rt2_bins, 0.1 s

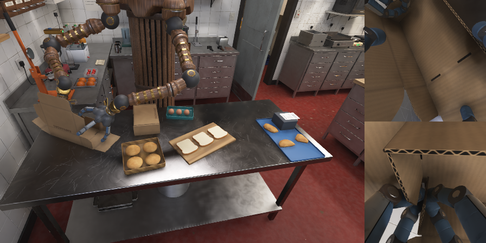R 712 -334 921, 39 -16 -91, 74 63 21, 1, tips 0 -11 178, 10 2 177, -2 9 176, -11 -3 178. L 712 -79 978, 15 -75 -65, -98 -2 -20, 179, tips 0 101 180, 89 0 181, 0 -98 181, -110 0 177. Base. Camera 1481 673 1723, -78 -19 -59, -26 96 4

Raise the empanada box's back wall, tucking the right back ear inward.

0 128 128 128 128 128 128 255 128 128 128 128 128 128 128 128 128 128 128 128 128 127 126 128 128 128 22 128 128 128 128 128 128 128 128 128 128 128 128 128 128 128
